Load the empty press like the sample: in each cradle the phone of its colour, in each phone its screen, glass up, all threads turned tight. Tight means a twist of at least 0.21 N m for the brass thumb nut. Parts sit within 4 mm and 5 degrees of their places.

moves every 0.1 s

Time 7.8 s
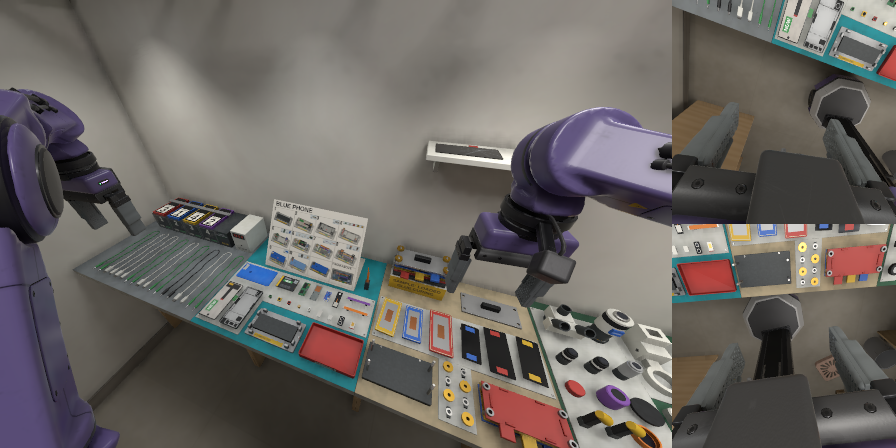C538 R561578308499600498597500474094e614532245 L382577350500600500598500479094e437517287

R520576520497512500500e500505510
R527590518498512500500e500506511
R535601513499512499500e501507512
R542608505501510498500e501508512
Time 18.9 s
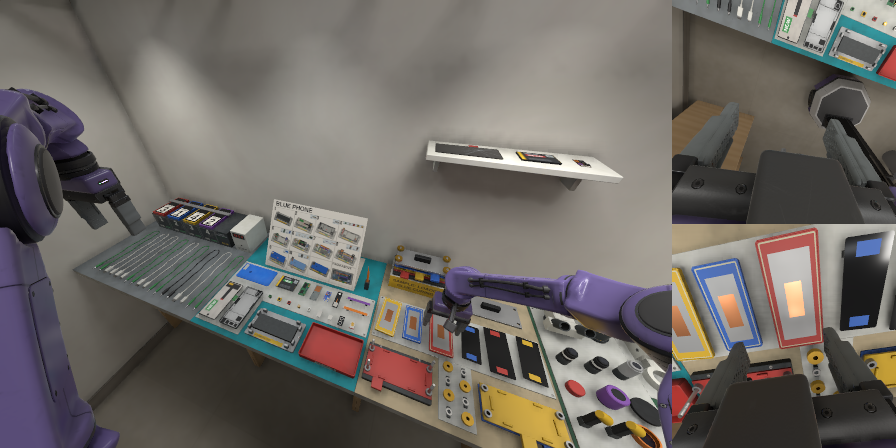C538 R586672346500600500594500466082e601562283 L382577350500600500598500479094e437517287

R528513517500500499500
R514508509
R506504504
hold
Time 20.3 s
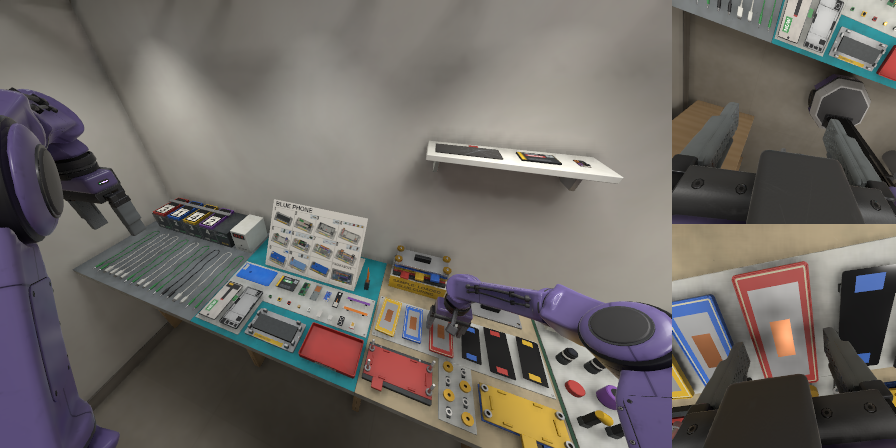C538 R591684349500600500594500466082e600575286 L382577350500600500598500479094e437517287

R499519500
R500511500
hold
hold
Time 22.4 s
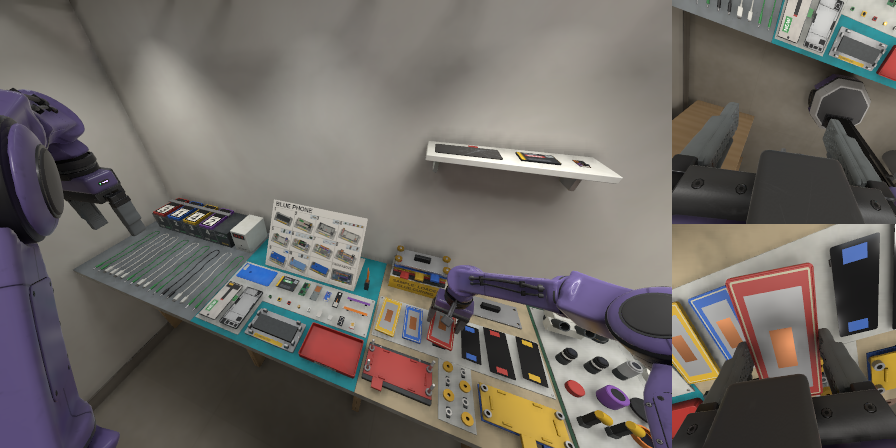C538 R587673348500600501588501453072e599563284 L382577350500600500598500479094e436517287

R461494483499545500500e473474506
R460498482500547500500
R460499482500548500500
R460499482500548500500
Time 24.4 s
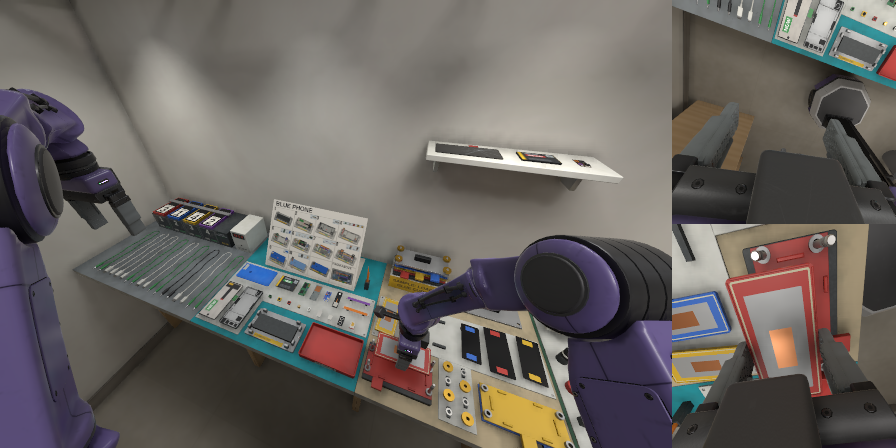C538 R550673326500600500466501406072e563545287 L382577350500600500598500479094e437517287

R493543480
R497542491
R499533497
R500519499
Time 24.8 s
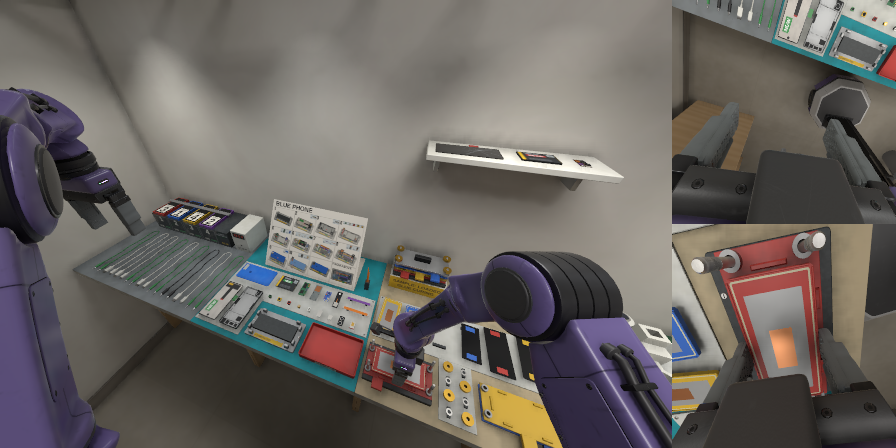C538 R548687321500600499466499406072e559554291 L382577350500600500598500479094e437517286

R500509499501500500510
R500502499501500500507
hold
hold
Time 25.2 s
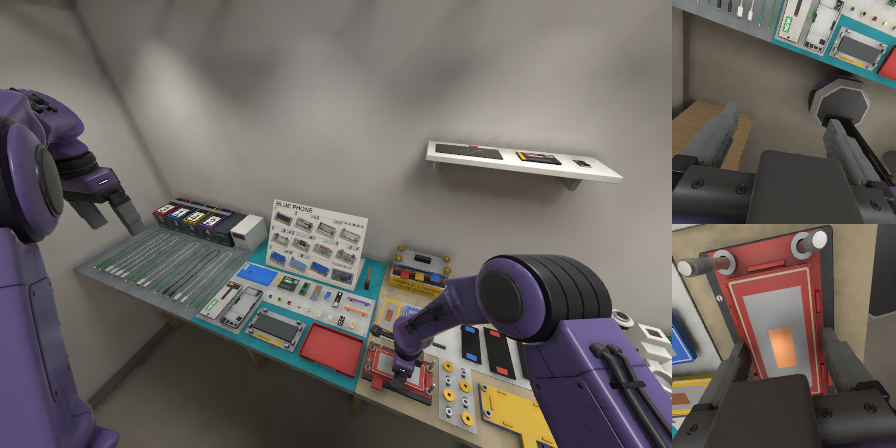C538 R548688321500600500466500406079e559555292 L382577350500600500598500479094e437517287

hold
hold
hold
R500493500
R500485500
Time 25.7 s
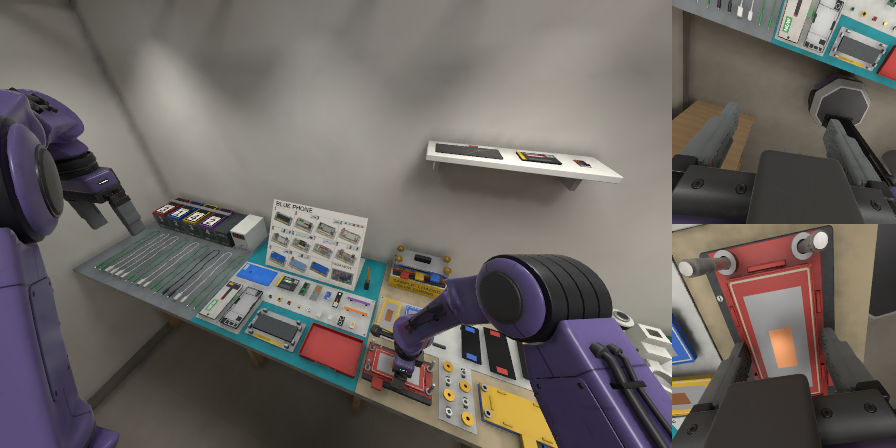C538 R548688321500600500466500406079e559555292 L382577350500600500598500479094e437517287

R500469500e507474490
R501455500e511463484
R504448501500498500500
R511450501500494500500
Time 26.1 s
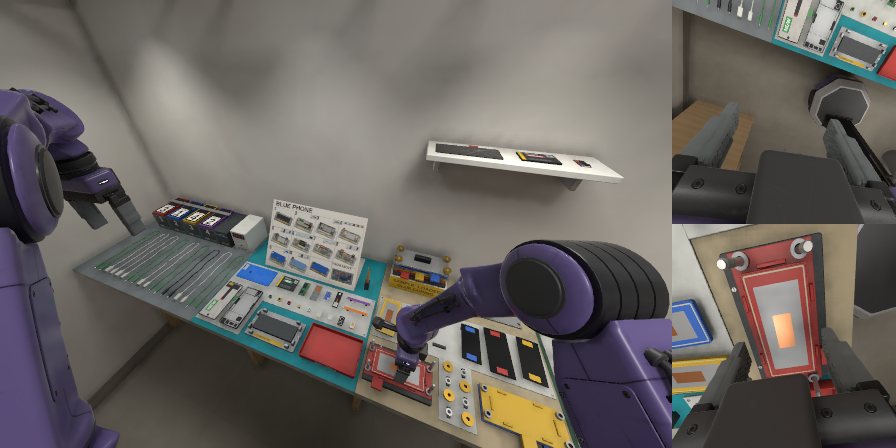C538 R549676321500600500466500406079e561545287 L382577350500600500598500479094e437517287

R527465504499485500500
R545481507499475500500
R560495509499467500500
R569501511500463500500e566511492
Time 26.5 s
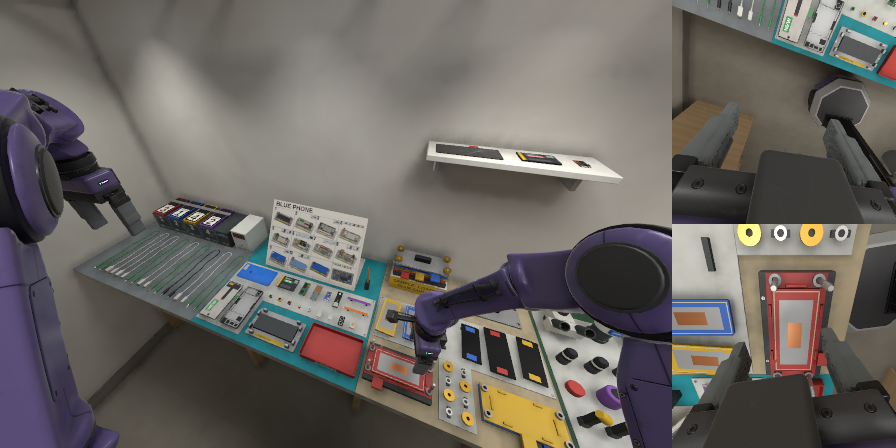C538 R560667323500600500488500401079e574539283 L382578350500600500598500479094e437517287

R572503511500461500500e569516488
R573504511500461500500e568520484
R573503511500460500500e564523480
R573503511500460499500e559526478
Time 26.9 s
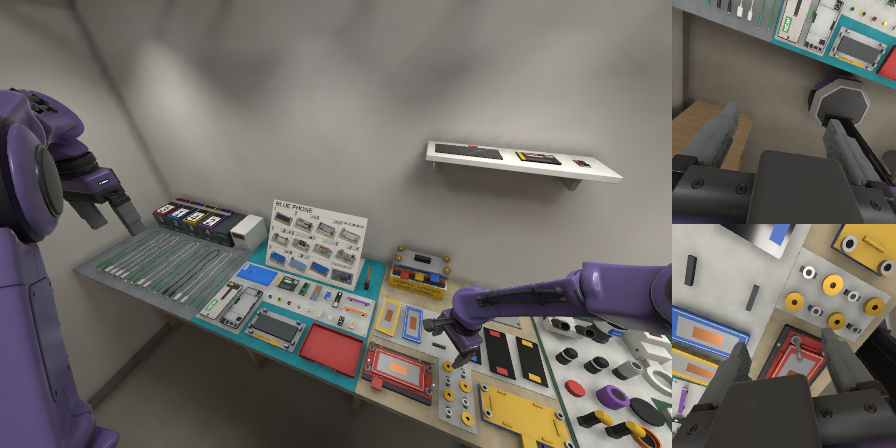C538 R580668326500600500527500404079e596545279 L382577350500600500598500479094e436517287

R573503511500460499500
R573504510500460499500
R574504510500460500500
R573504510500461500500
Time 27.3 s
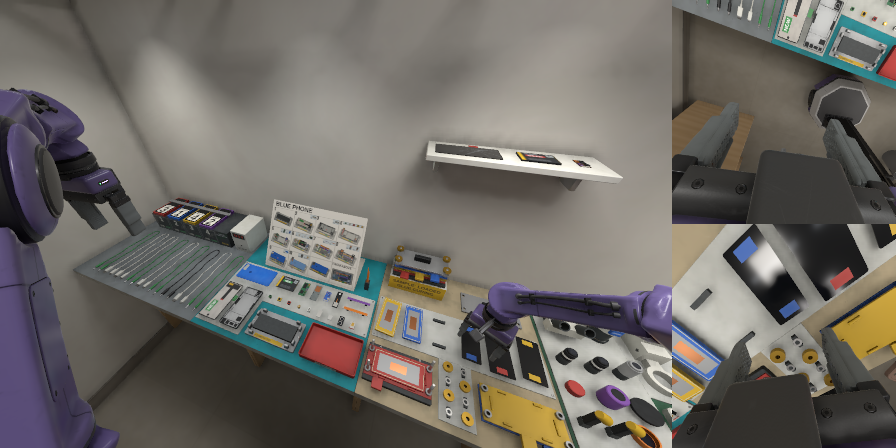C538 R607669330500600500570500429079e612555271 L382577350500600500598500479094e437517287

R568510510500464500500
R560516508501469499500
R545519506501476499500e512534497
R531517505501484499500
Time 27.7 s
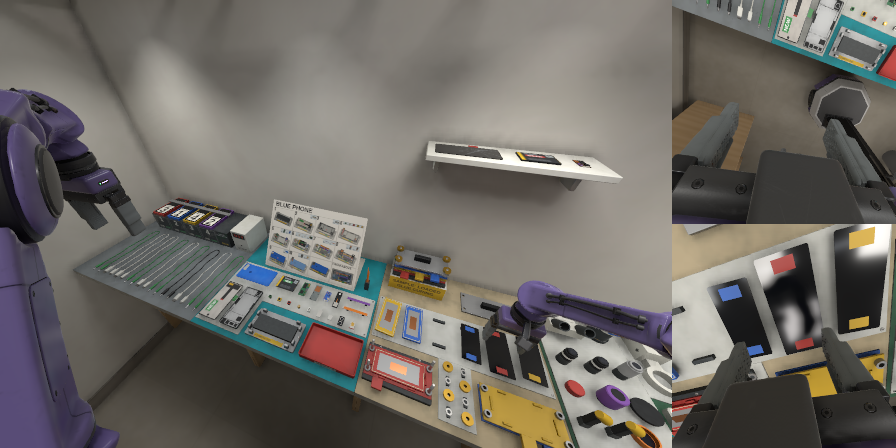C538 R625672333500600500590500456079e619567268 L382577350500600500598500479094e437517287

R516511503
hold
R501501500500499500500
hold
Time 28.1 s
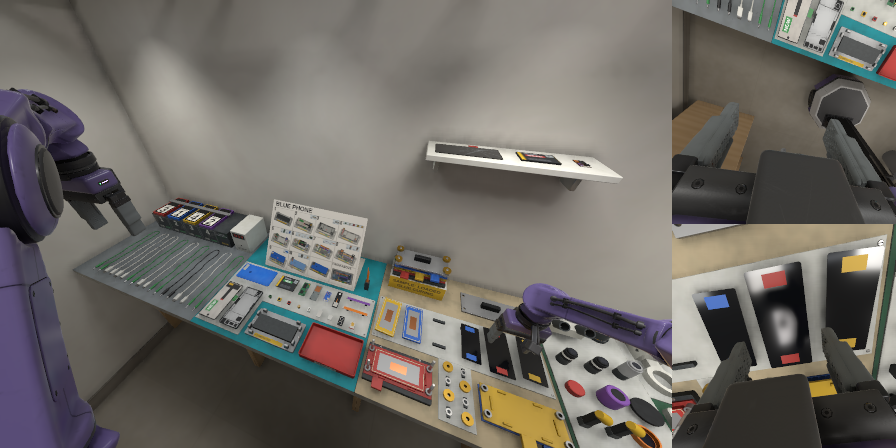C538 R631676334500600500594500466079e620571268 L382577350500600500598500479094e437517287

hold
hold
R500504500
R500508501
R500516501
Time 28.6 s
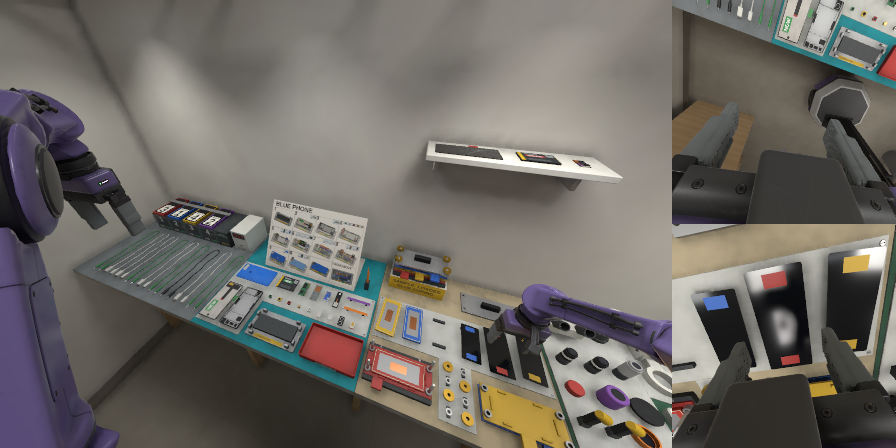C538 R631677334500600500594500466079e620571268 L382577350500600500598500479094e437517287

R500523501
R500529500
R500530500
R500525500
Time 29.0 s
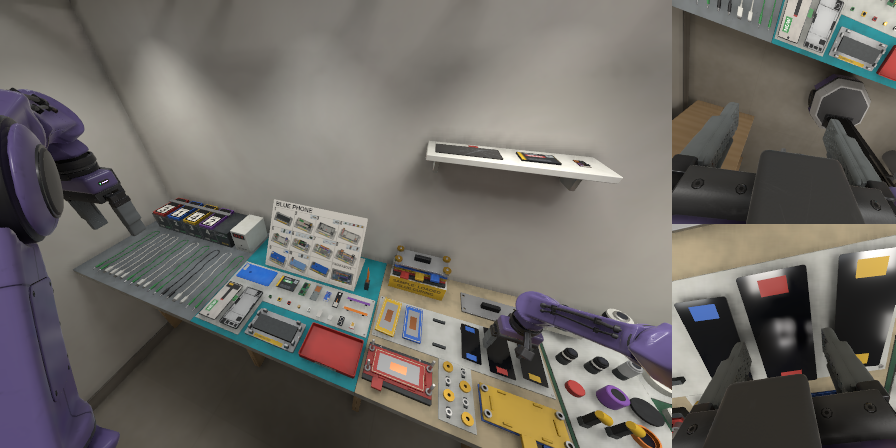C538 R631686334500600500594500466079e618577271 L382577350500600500598500479094e437517287

R500518500
R500510500
hold
hold
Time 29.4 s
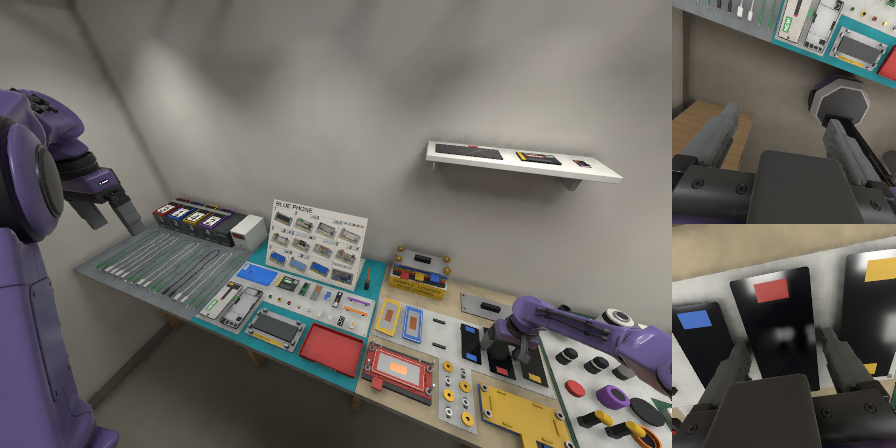C538 R631690334500600500594500466079e617580272 L382577350500600500598500479094e437517287

hold
R500500500500500500486
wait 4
R500500500500500500497
hold
hold
R500494500
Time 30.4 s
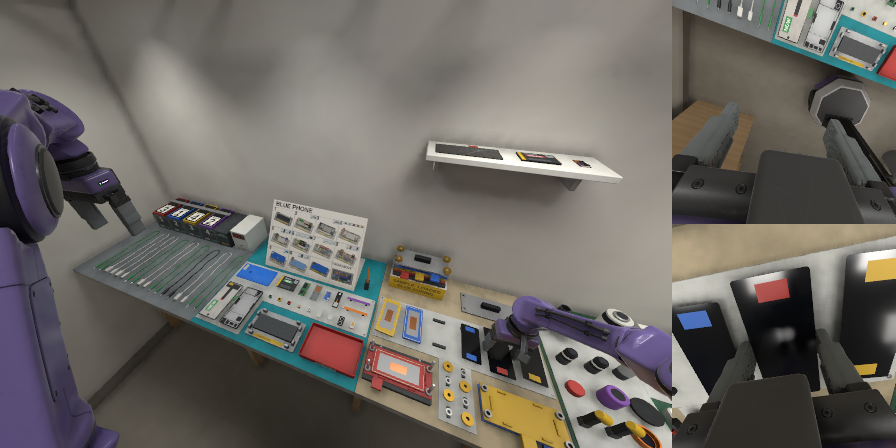C538 R631690334500600500594500466067e617580272 L382577350500600500598500479094e437517287

R499485500
R498469500500501500500
R494456499500503500500e508466486
R480452497500511500500e505460489
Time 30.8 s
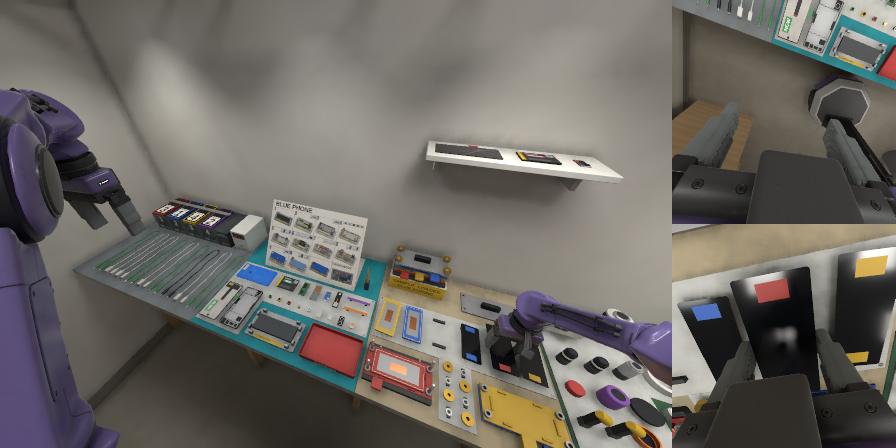C538 R631682334500600500594500465067e618574270 L382577350500600500598500479094e436517287

R464458496500520500500e499458492
R447472494500529500500
R436485493499535500500
R430495492499539500500
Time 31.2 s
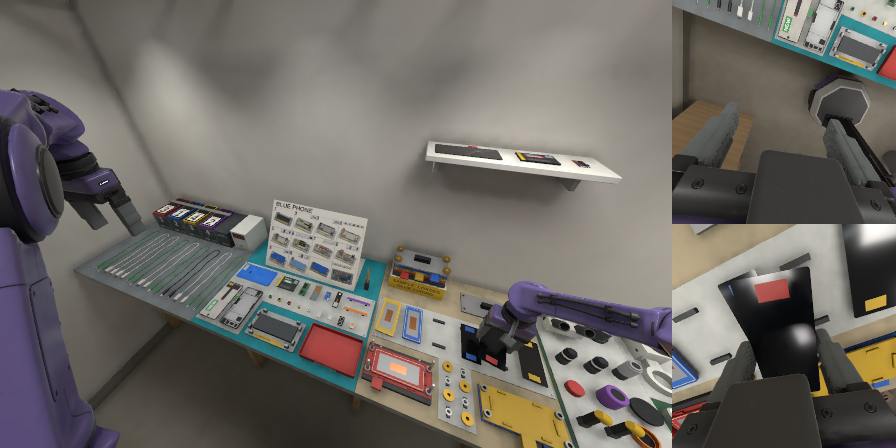C538 R619672333500600501584500445067e616561270 L382578350500600500598500479094e437517287

R428499492499540500500e463471523
R428500491500541501500
R428499491500540501500
R428499491500540501500
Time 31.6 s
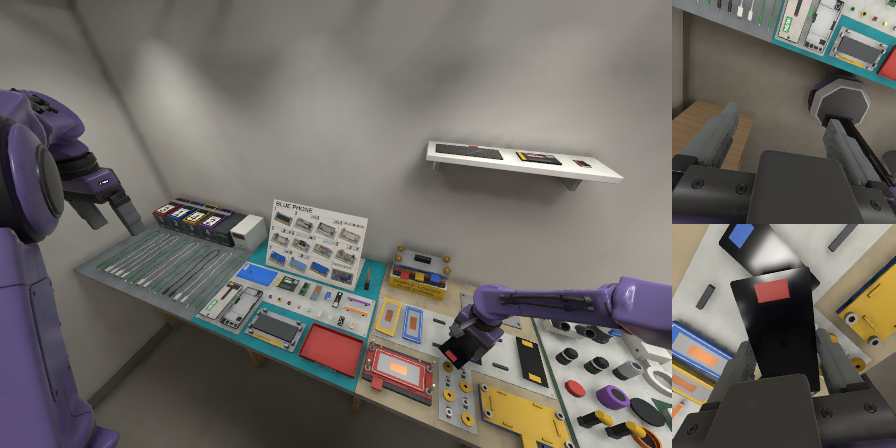C538 R593671330500600500547500412067e603552277 L382578350500600500598500479094e437517287

R428499491500540500500
R428500491500541500500
R429500492500540500500e438487516
R432500492500538501500
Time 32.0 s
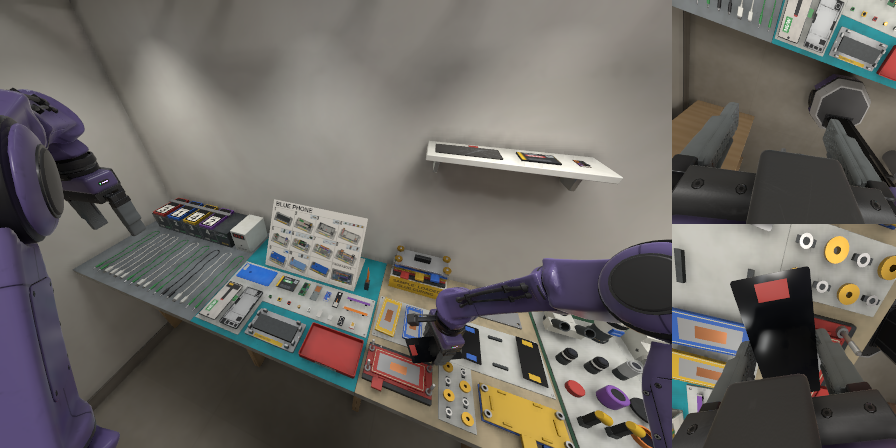C538 R570671328501600500504500400067e582545284 L382578350500600500598500479094e437517287

R438500493500535501500
R451500494500528501500
R466500496500520500500
R481500498
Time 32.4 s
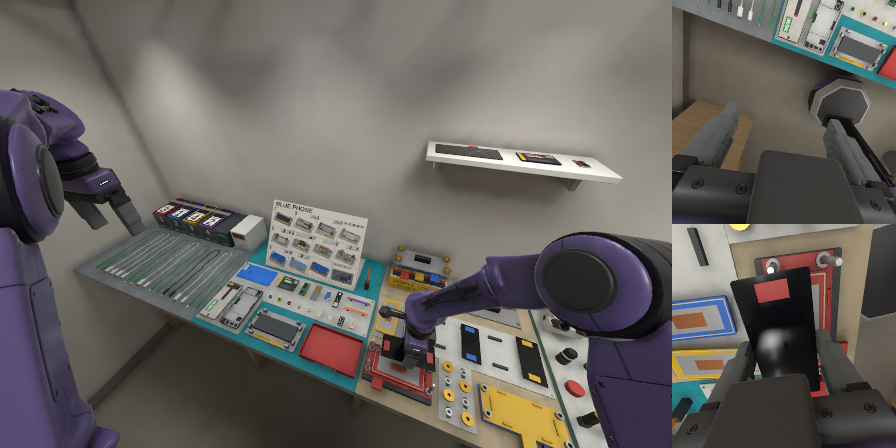C538 R553671326500600500470500405067e567543286 L382578350500600500598500479094e437517287

R491500499
R497500499500501501500
hold
hold
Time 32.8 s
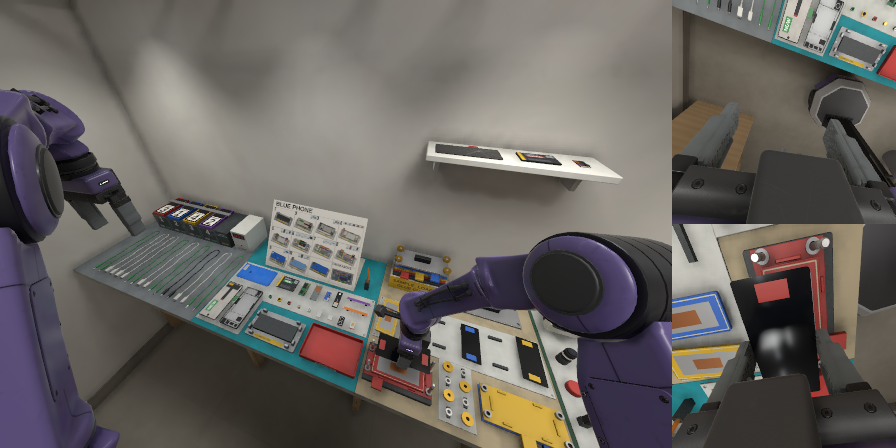C538 R550671325500600500466500406067e564543286 L382578350500600500598500479094e437517287

R500500500
R499501498
R498503495
R497509491
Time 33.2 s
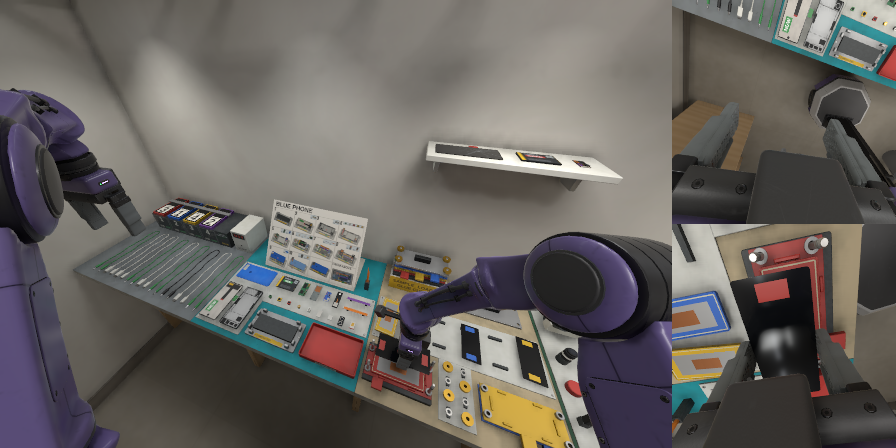C538 R550672325500600500466500406067e564543286 L382578350500600500598500479094e437517287

R496519487
R495528488
R497535492
R499534496
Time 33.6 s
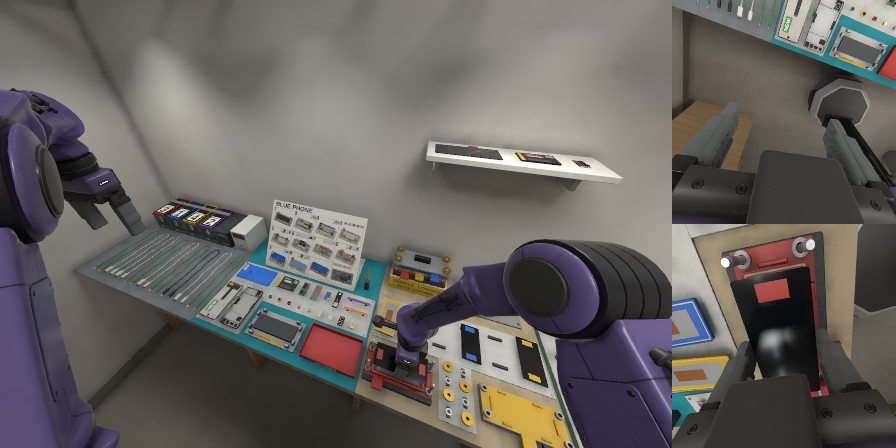C538 R549679322500600500466500406067e561548289 L382578350500600500598500479094e437517287

R500528498
R500518500
hold
R500503500500500500506
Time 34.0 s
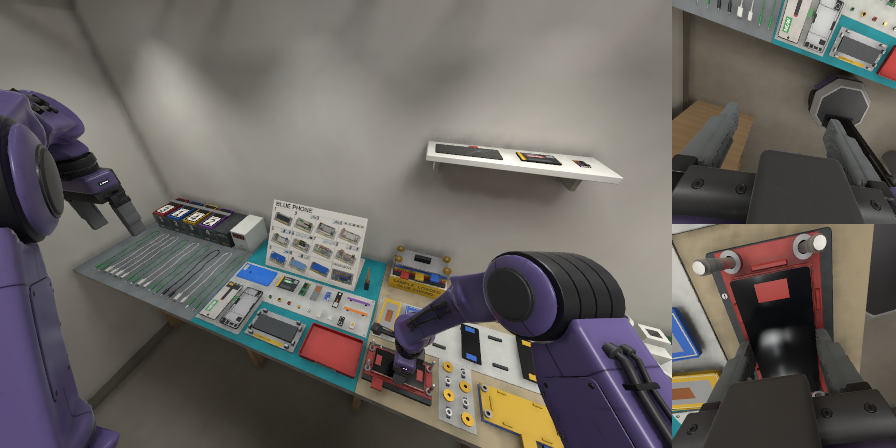C538 R548687321500600500466500406067e560554291 L382578350500600500598500479094e437517287

hold
hold
hold
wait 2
R500493500
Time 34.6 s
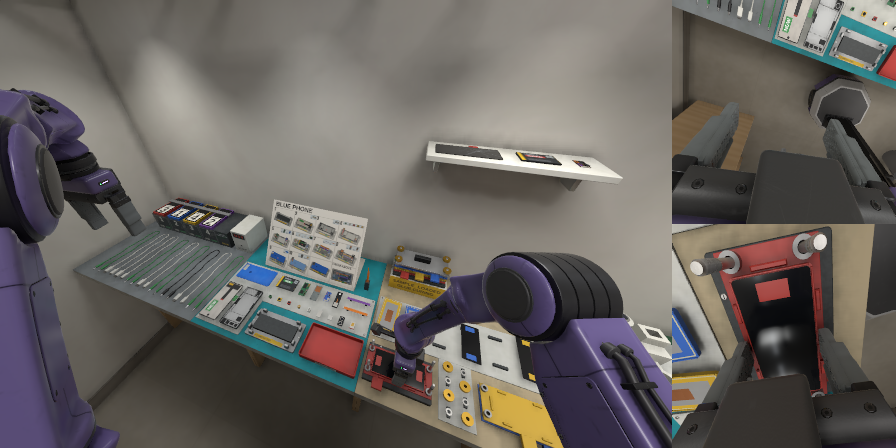C538 R548687321500600500466500406073e560554291 L382578350500600500598500479094e437517287

R500485500
R500470500e506475489
R501458499e509466484
R505452497500497500500e514462480
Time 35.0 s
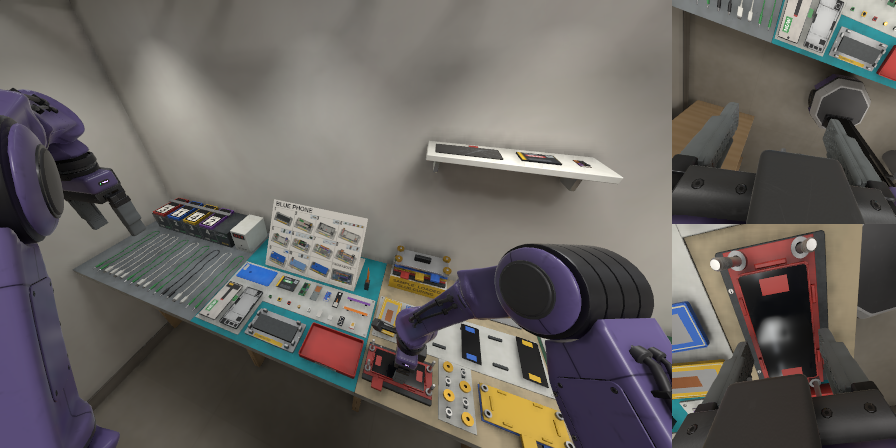C538 R549679321500600500466500406073e561548288 L382578350500600500598500479094e437517287

R511455493500493500500e518464479
R525470484500483500500e528472482
R539485476500474500500e537481484
R552497469499467500500e544488486
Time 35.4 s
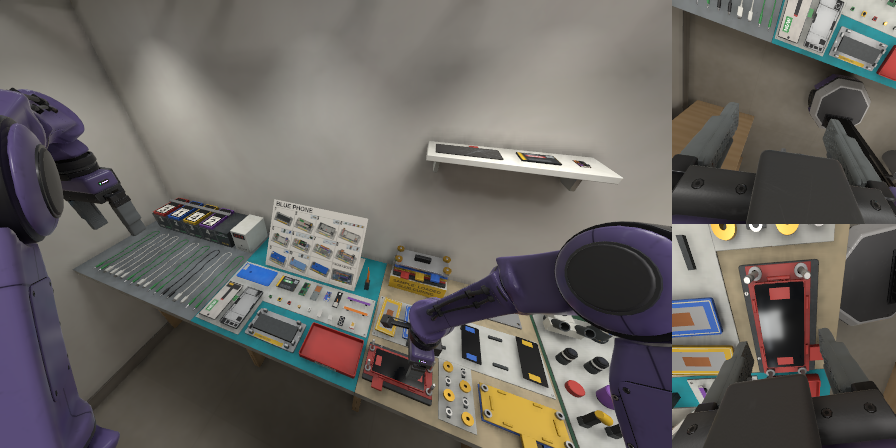C538 R553668319500600501476501403073e569537282 L382578350500600500598500479094e437517287

R558501466499463500467e549493484
R560503463499461500500e551495481
R561503463500460499500e552497478
R561503463500460499500e553498474
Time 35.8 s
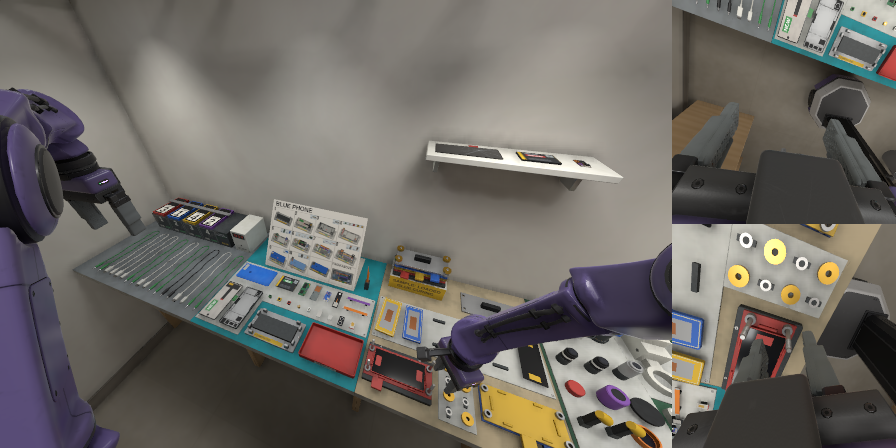C538 R574668306500600500523500403040e585535276 L382577350500600500598500479094e436517287

R561503463500460499500
R561503463500460500500
R561504463500461500500
R561504463500461500500
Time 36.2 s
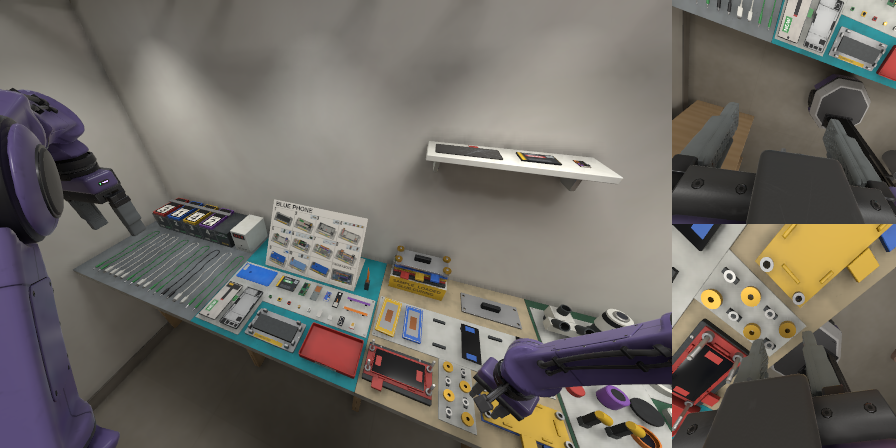C538 R592669296500600501559501419040e604536265 L382578350500600500598500479094e437517287

R560505463499461499500e553513444
R555512466499464499500e546519450
R548519470499470499500e537523460
R537521478500478499500
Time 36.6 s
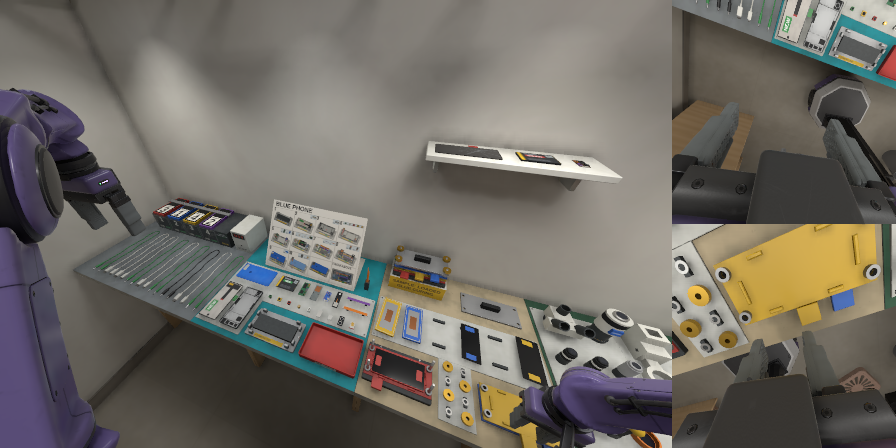C538 R612672284499600501589501454040e620541248 L382577350500600500598500479094e436517287

R525517485500486499500
R514510493500492499500
hold
R502501499
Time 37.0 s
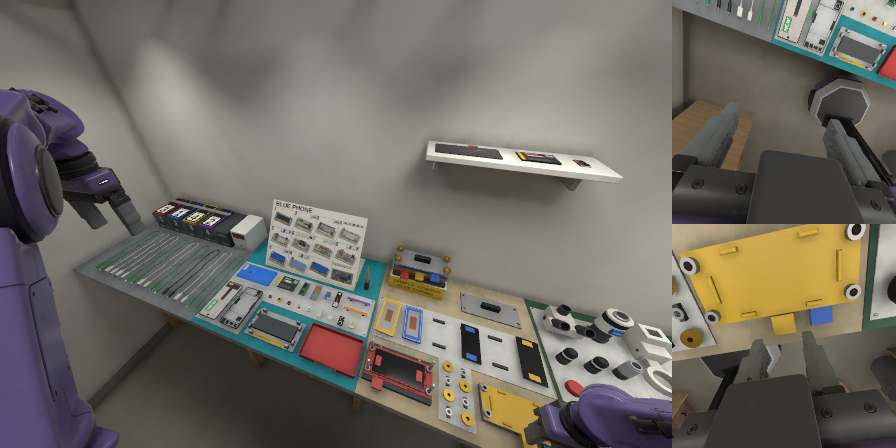C538 R618676279500600500594500466040e624545244 L382577350500600500598500479094e436517287

hold
hold
R500506500
R500512500
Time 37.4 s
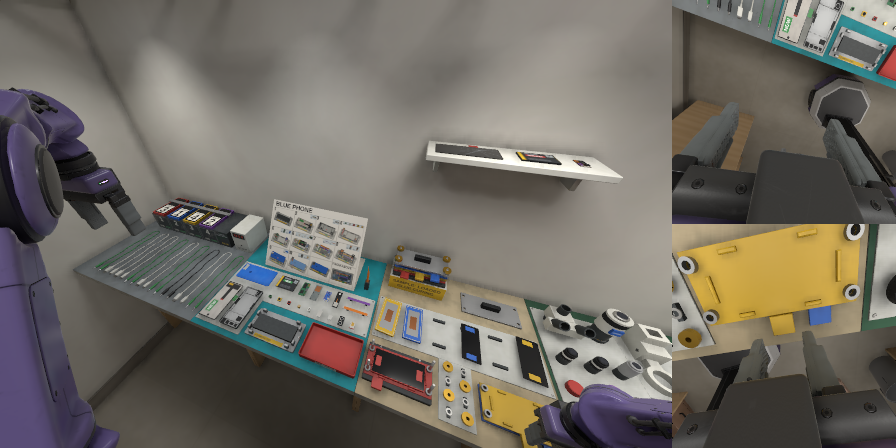C538 R618677279500600500594500466040e624545245 L382577350500600500598500479094e437517287

R500523500e503518515
R500531500e504524519
R500531500
R500525500
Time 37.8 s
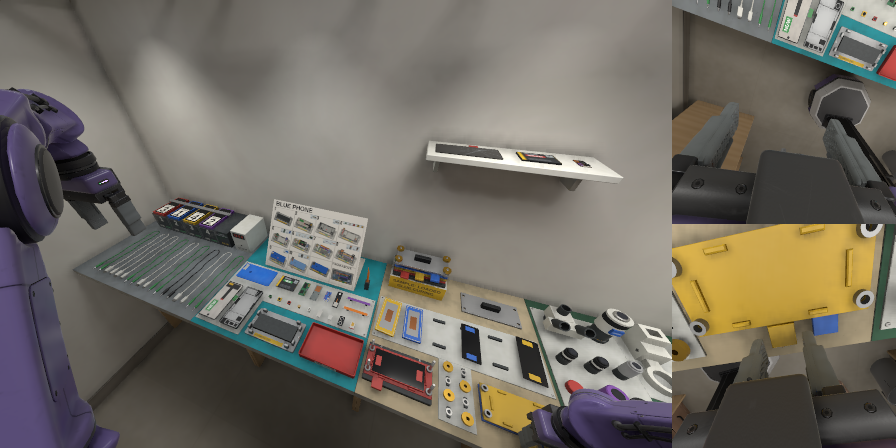C538 R618685279500600500594500466040e625552250 L382577350500600500598500479094e437517287

R500515500
R500507500500501500500
hold
hold
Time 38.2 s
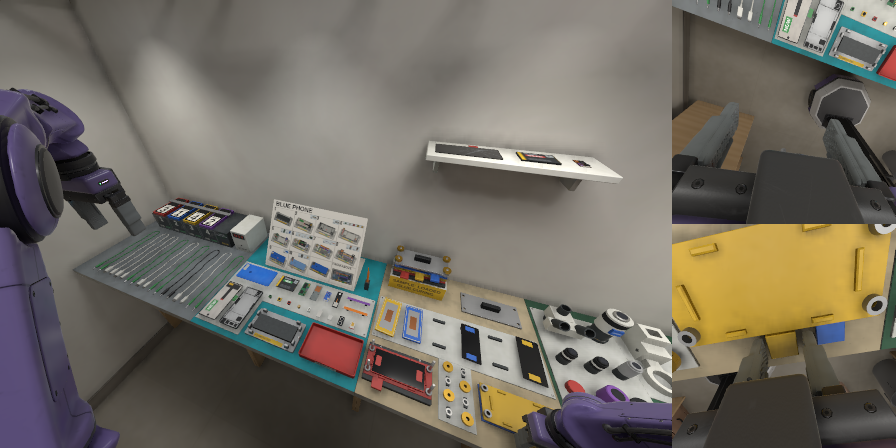C538 R619689279500600500594500465040e625555253 L382577350500600500598500479094e437517287

hold
R500500500500500500480
hold
hold
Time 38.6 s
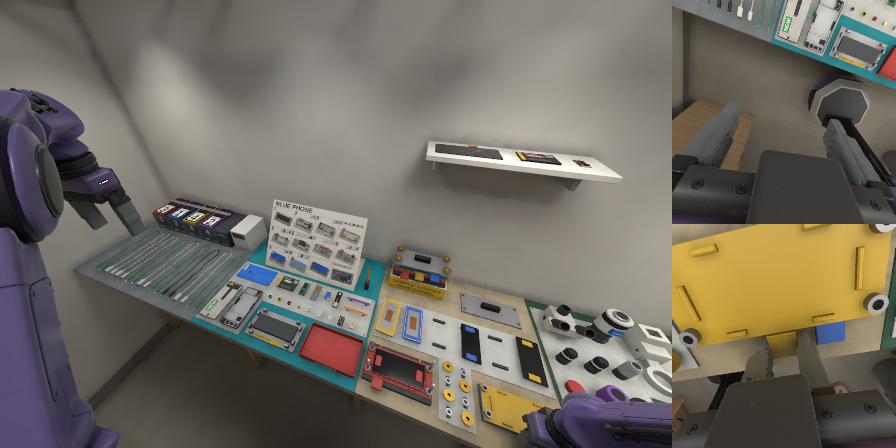C538 R619689279500600500594500465029e625555253 L382577350500600500598500479094e437517287

hold
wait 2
R500493500
R500485500
R499469501
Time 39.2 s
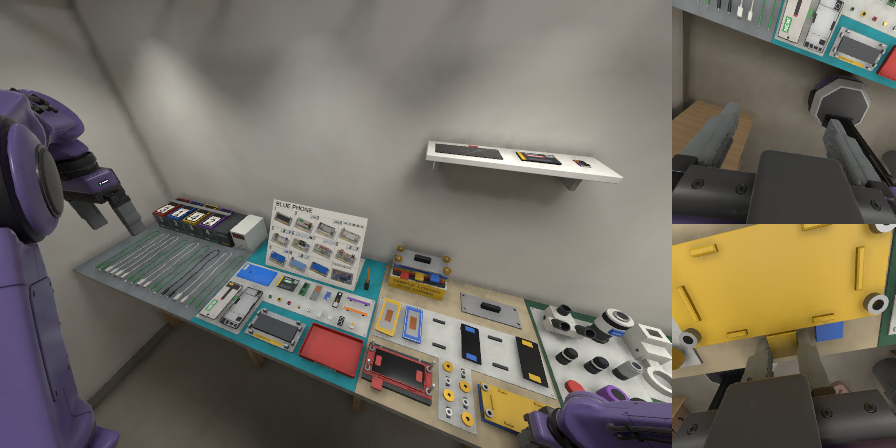C538 R618688279500600500594500465029e624553252 L382577350500600500598500479094e436517287

R497455501e495467472
R486447505e490461474
R472447509e483461483
R456460515e476468506
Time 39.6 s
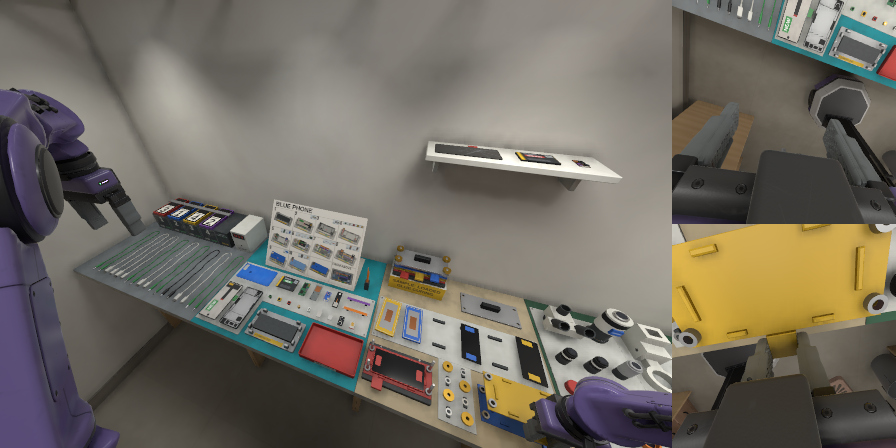C538 R613670282500600500594500465029e621542245 L382577350500600500598500479094e436517287

R444476520e471477526
R436489523e466486542
R432496524e462491548
R431499524e458495548
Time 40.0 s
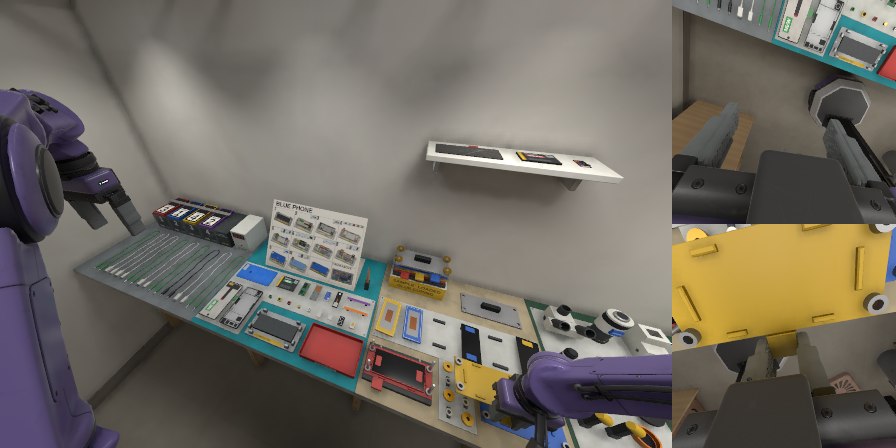C538 R594666289501600499594499465029e611535255 L382578350500600500598500479094e437517286

R430500523e456498546
R430501523e455500542
R430500524e455502537
R430501524e456505533
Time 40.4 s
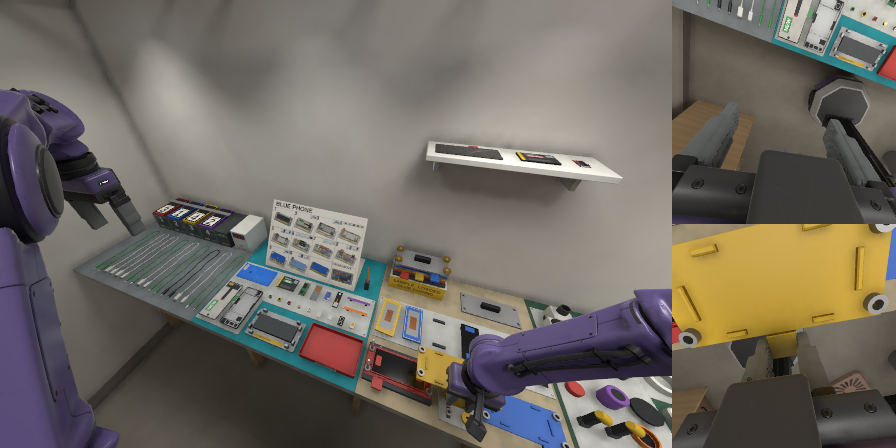C538 R574666295501600499594499465029e596535270 L382578350500600500598500479094e437517287

R430500524e457507529
R434500523e460508525
R439499521e465509521
R452499517
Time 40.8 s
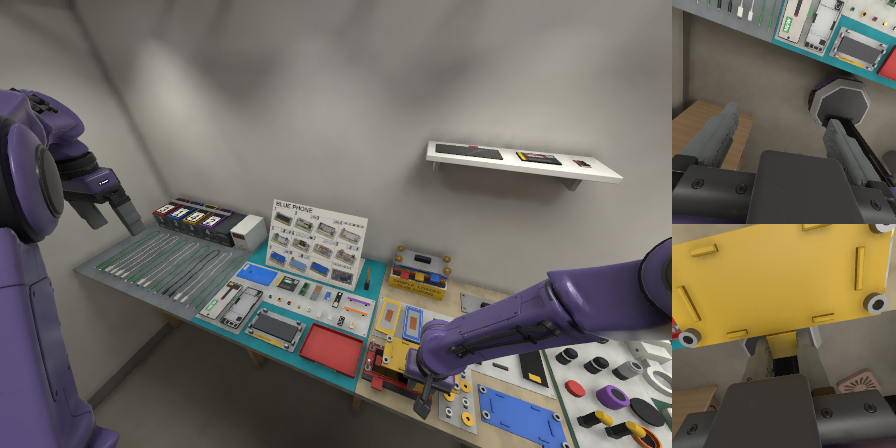C538 R551666303501600499594499465029e583537279 L382578350500600500598500479094e437517287

R466500512
R481500507
hold
hold
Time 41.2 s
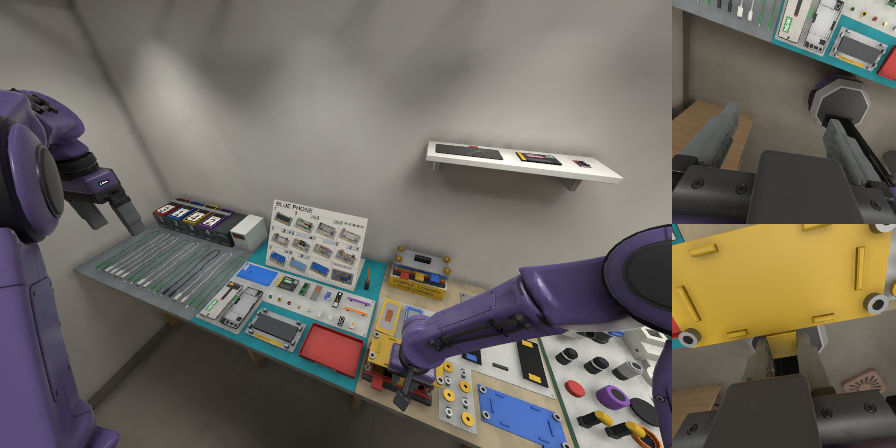C538 R544667306500600500594500465029e578538281 L382578350500600500598500479094e437517287

hold
hold
R499503501
R498507501
R497510501
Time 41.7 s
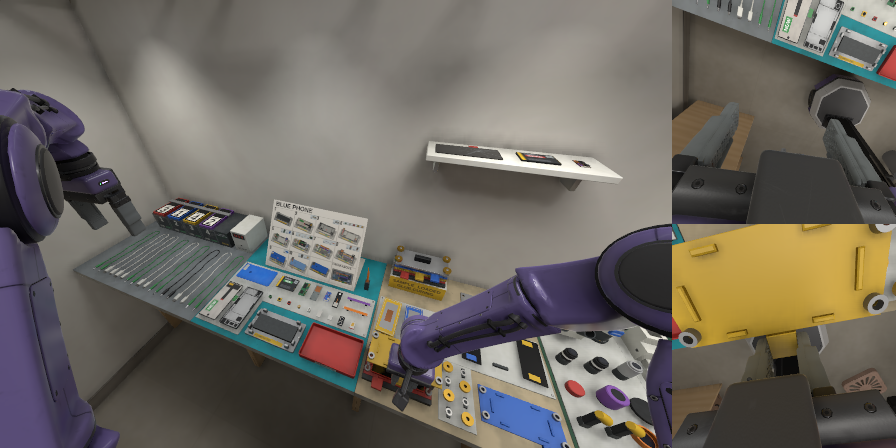C538 R544668306500600500594500465029e577539282 L382578350500600500598500479094e437517287

R497511502501500500500
R498510501
R499509500
R500509500
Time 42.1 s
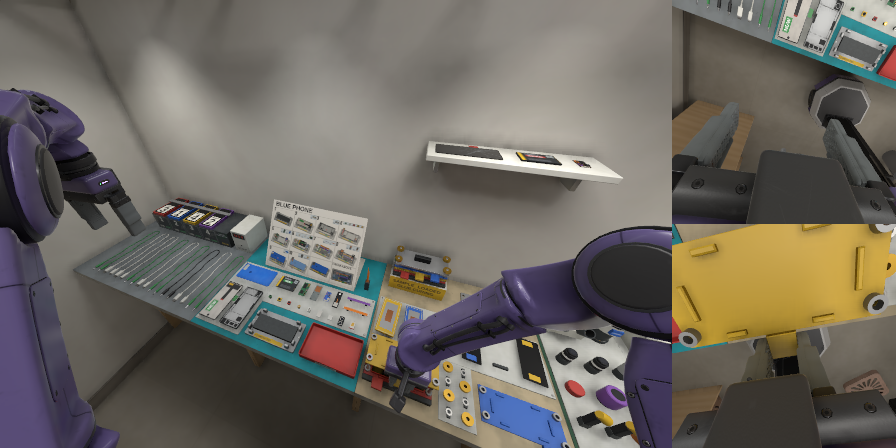C538 R543671306500600500594500465029e574541284 L382578350500600500598500479094e437517287

R500510500
R500510500
R500509500
hold
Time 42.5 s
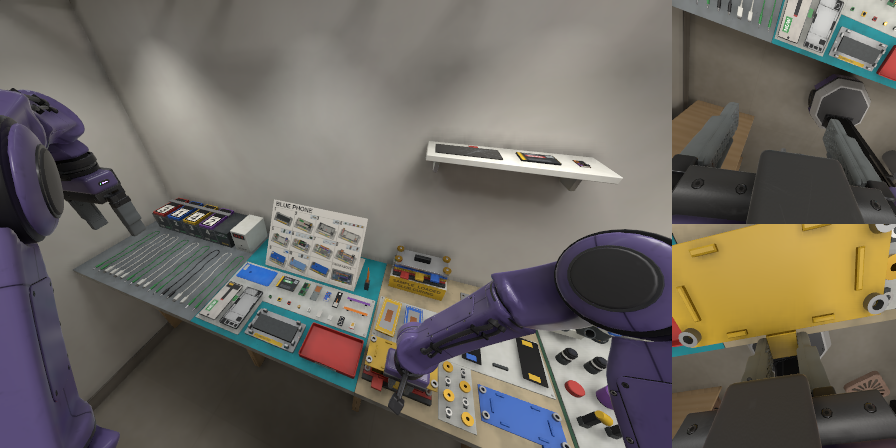C538 R543674306500600500594500465029e572543286 L382578350500600500598500479094e437517287

hold
hold
hold
R500505500
R500511500
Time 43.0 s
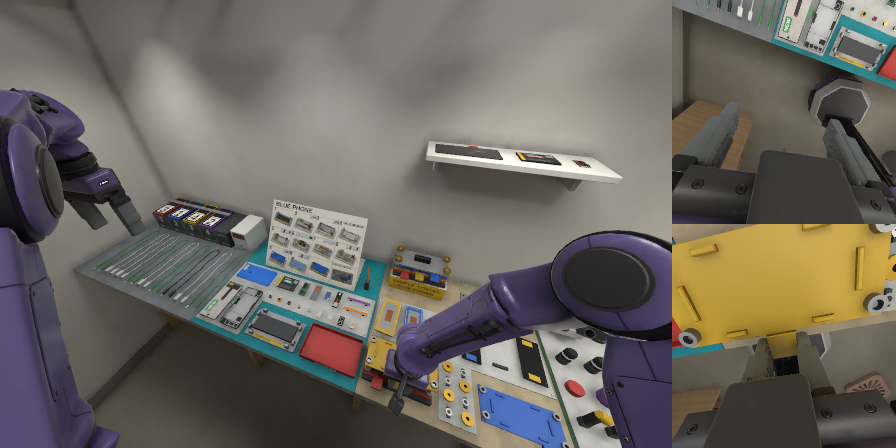C538 R543676306500600500594500465029e572544286 L382578350500600500598500479094e437517287

R500521500e493517509
R500528500e490521511
R500528500e489521511
R500522500e488516508
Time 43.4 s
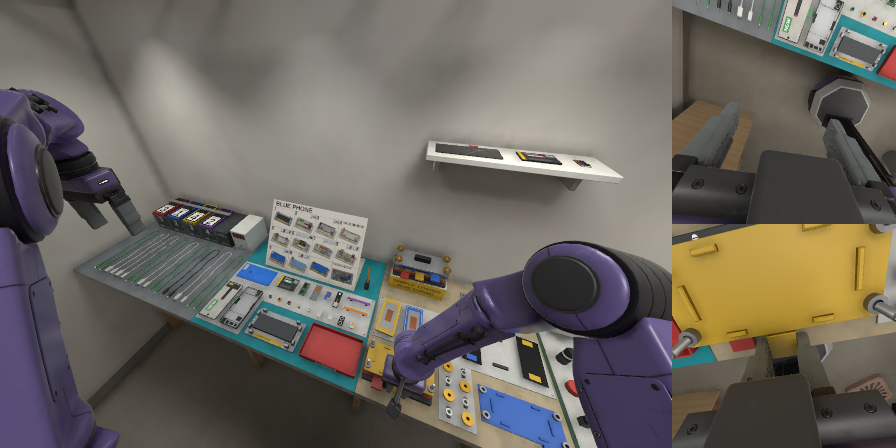C538 R543684306500600500594500465029e569550289 L382577350500600500598500479094e437517287

R500513500e492509505
R500506500500500500510e495504502
R500501500500500500509
hold
